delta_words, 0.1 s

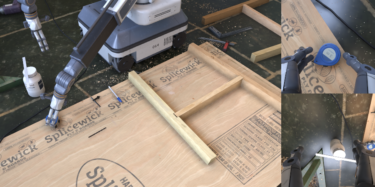R -531 874 1264, 0 100 0, 59 0 -81, 126, tips 0 -75 146, 12 74 147, -12 74 147. L -437 1087 930, -41 90 -11, -3 11 99, 78, tips 0 48 146, 12 -48 147, -12 -46 147. Camera 1139, 0 70 71, 100 0 0

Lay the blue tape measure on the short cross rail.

R right 0 tipaway 0 L down 15 cw 1 close 6t500498500i500505500m500505500
